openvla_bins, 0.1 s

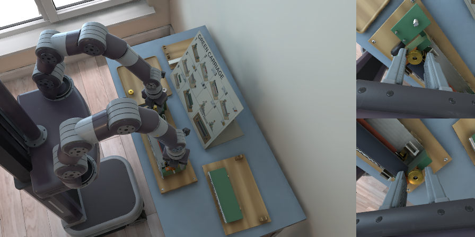R -4 181 1455, 2 48 88, 97 21 -14, 34. L -94 -46 1571, 1 47 88, 85 46 -26, 34. Base. Camera 1474, -2 -47 -88

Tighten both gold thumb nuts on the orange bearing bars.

128 128 128 127 106 88 100 128 128 128 127 107 88 105 128 128 128
